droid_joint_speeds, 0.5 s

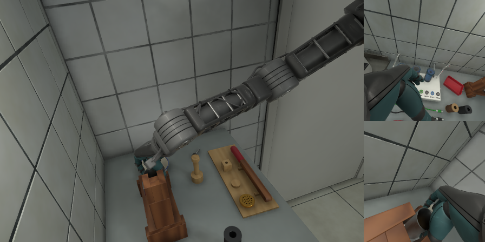R joints 53 15 -42 57 3 -89 80, 709 -268 168, 1 0 -100, 54 -84 1, 30, tips 3 16 123, 19 78 126, 6 45 63, -10 44 55. L joints 34 50 -13 114 69 -91 71, 526 249 383, -10 -67 -74, -88 -29 38, 96, tips 15 12 123, 21 -106 124, 4 -106 125, -13 -107 122. Torso joints 533. Base. Camera 713 205 648, -19 -81 -55, -95 29 -10

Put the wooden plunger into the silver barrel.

[-0.01, 0.03, 0.00, 0.05, 0.03, 0.02, -0.07, 0.59, 0.020, -0.010, 0.002, -0.007, 0.009, 0.001, 0.000, -0.001, 0.019, 0.000, -0.006, 0.018, 0.00, 0.00, 0.00, 0.00, 0.00, 0.00, 0.00, 0.00, 0.000, 0.000, 0.000, 0.000, 0.000, 0.000, 0.000, 0.000, 0.000, 0.000, 0.000, 0.000, 0.000, 0.000, 0.000, 0.000]
